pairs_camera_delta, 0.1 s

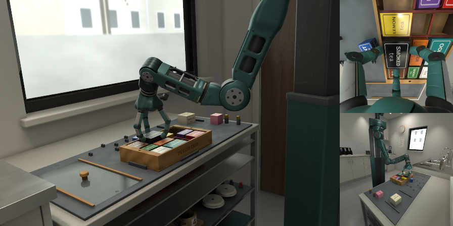R -66 76 1050, 6 97 24, 35 20 -91, 65, tips 0 -41 152, 36 21 152, -34 20 152. Base. Camera 381, -6 -97 -22

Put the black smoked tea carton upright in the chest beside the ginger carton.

position x=+0 y=+1 z=+0 rotation rx=+0.0 ry=-0.1 rz=+0.0 grip=+3 thumb thumb_x=+0 thumb_y=-2 thumb_z=+0 index index_x=+0 index_y=+1 index_z=-1 middle middle_x=-2 middle_y=+1 middle_z=+0 | base forward=+0 left=+0 turn_left=+0.0
